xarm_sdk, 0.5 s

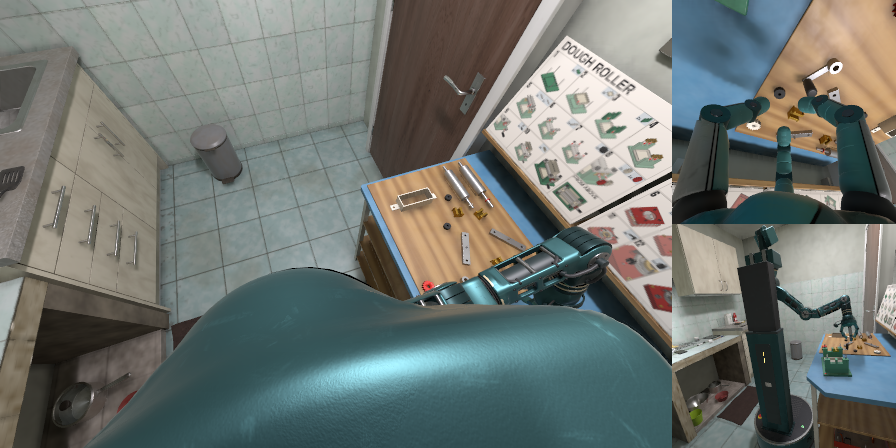R 77 -536 123, 18 -14 -97, 98 5 17, 40, tips 0 -28 153, 24 14 152, -24 14 152. Base. Camera 91 -22 781, 45 -16 -88, -34 -94 0
arm.set_servo_cartesian([76.5, -536.3, 123.3, 169.9, 8.3, 91.6])
arm.set_gripper_position(228)
arm.move_thumb(0.0, -28.3, 152.5)
arm.move_index(24.2, 14.0, 152.5)
arm.move_middle(-24.3, 14.0, 152.3)
base.move(0.0, 0.0, 0.0)

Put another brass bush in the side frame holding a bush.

arm.set_servo_cartesian([118.7, -570.9, 103.5, 166.7, 20.9, 76.1])
arm.set_gripper_position(230)
arm.move_thumb(0.0, -28.4, 152.5)
arm.move_index(23.5, 14.1, 151.7)
arm.move_middle(-24.2, 14.4, 152.3)
